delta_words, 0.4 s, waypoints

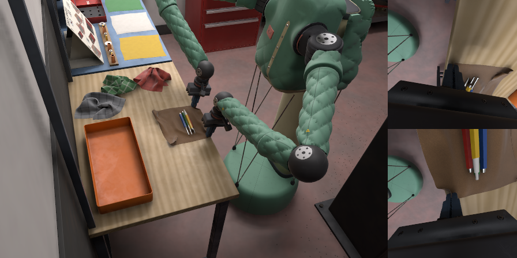R 60 1143 1280, -20 98 -7, -93 -21 -30, 2. L 129 1142 1078, -22 97 1, -93 -21 -30, 2. Base. Camera 2011, 4 72 70, 100 -5 0

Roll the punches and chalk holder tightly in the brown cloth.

R left 1 up 11 away 2 tipleft 1 close 2 L left 3 up 11 near 1 tipnear 4 ccw 1 close 2 B500500500
